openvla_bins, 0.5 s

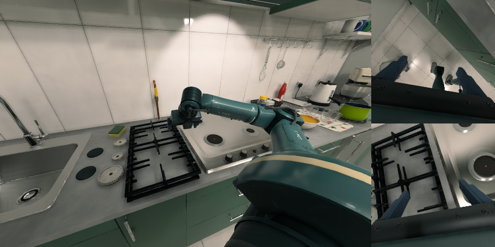R -14 15 570, -15 43 89, 97 -12 23, 110. L -457 294 73, -17 79 58, 64 -36 68, 110. Base. Head -42 29. Camera 466, 0 -87 -49

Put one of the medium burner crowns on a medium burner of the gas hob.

128 128 128 128 128 128 255 128 128 128 128 128 128 255 190 191 167 128 128
